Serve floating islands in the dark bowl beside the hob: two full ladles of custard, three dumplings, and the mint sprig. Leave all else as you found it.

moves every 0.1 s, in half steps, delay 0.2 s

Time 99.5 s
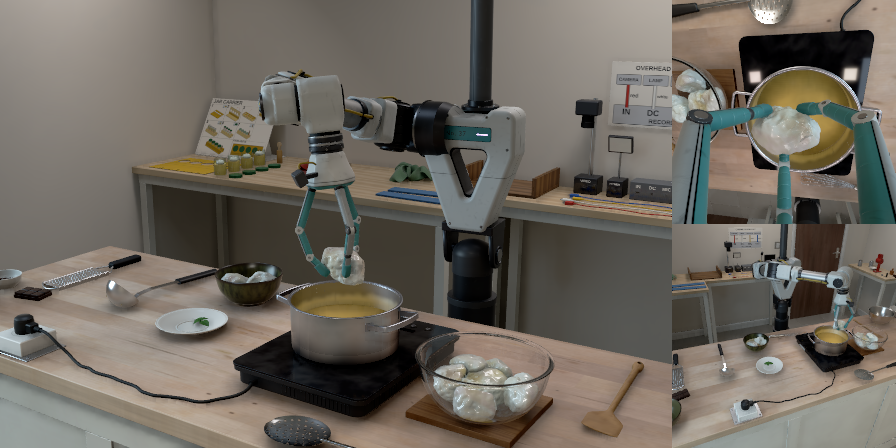C514 R500607596511599491457512590035t500477699i521512699m480512700e479542688

hold
hold
hold
hold
hold
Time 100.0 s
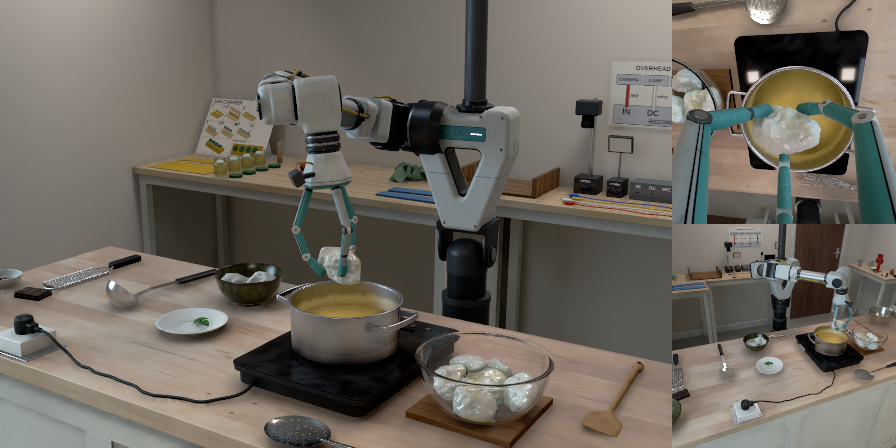C514 R500607596510599492457512590035t500477699i521512699m480512700e476542690

hold
hold
hold
hold
R501498506
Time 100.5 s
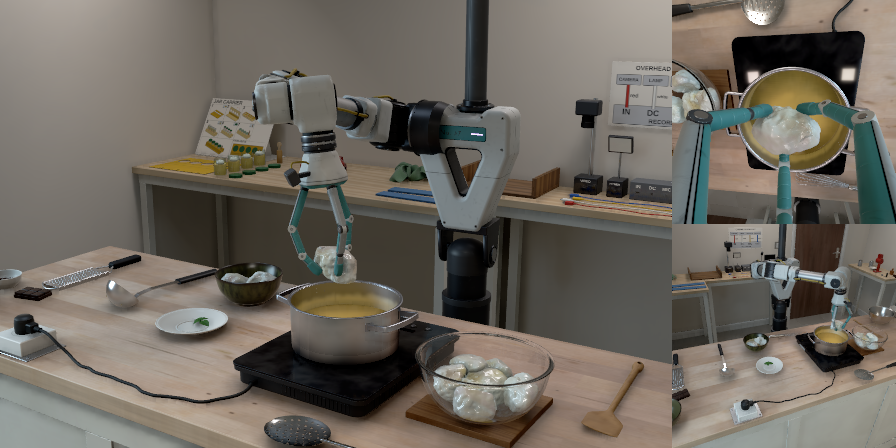C514 R498607597510599491457512590035t500477699i521512699m480512700e474542691

R496498516500502500500
R485498538502506502500
R476498562502510502500
R463498590503514503500
R454498613505516503500
